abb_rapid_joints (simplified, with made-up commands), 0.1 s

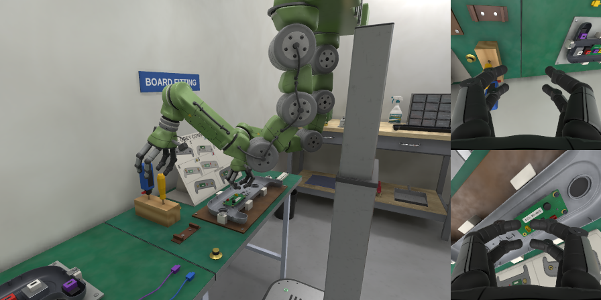R joints -42 -3 3 105 128 131 119, 340 14 77, 6 -4 -100, 57 82 0, 12, tips 18 -14 130, 18 14 131, -18 13 130, -18 -13 130. L joints 30 -8 31 109 125 142 4, 446 409 260, 33 18 -93, -2 98 19, 62, tips 18 39 147, 18 -39 147, -18 -39 147, -18 39 147. Torso joints 795. Base. Camera -146 925 519, 51 -82 -25, -85 -52 -1
T_ROB_R: MoveAbsJ [-42.3,-3.3,2.7,105.3,128.2,130.6,118.9], v10, fine, tool0;
T_ROB_R: g_MoveTo 11.7;
T_ROB_R: Set_thumb [18.4,-13.9,130.4];
T_ROB_R: Set_index [18.4,13.7,130.9];
T_ROB_R: Set_middle [-18.4,13.4,130.4];
T_ROB_R: Set_ring [-18.4,-13.4,130.3];
T_ROB_L: MoveAbsJ [30.2,-8.0,31.2,109.2,124.8,142.3,3.5], v10, fine, tool0;
T_ROB_L: g_MoveTo 62.2;
T_ROB_L: Set_thumb [18.3,39.4,146.8];
T_ROB_L: Set_index [18.4,-38.7,146.8];
T_ROB_L: Set_middle [-18.4,-38.8,146.7];
T_ROB_L: Set_ring [-18.4,38.9,146.8];
Set_torso [795.1];
Set_base [0.0,0.0,0.0];

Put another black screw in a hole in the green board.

T_ROB_R: MoveAbsJ [-34.8,-10.6,4.3,112.2,126.1,133.1,114.1], v400, fine, tool0;
T_ROB_R: g_MoveTo 11.8;
T_ROB_R: Set_thumb [18.4,-13.5,130.3];
T_ROB_R: Set_index [18.4,13.8,130.9];
T_ROB_R: Set_middle [-18.4,13.5,130.3];
T_ROB_R: Set_ring [-18.4,-13.5,130.2];
T_ROB_L: MoveAbsJ [30.3,-7.9,31.1,109.1,124.8,142.2,3.5], v10, fine, tool0;
T_ROB_L: g_MoveTo 62.7;
T_ROB_L: Set_thumb [18.3,39.2,146.8];
T_ROB_L: Set_index [18.4,-39.1,146.8];
T_ROB_L: Set_middle [-18.4,-39.2,146.8];
T_ROB_L: Set_ring [-18.4,39.3,146.9];
Set_base [0.1,0.0,0.0];
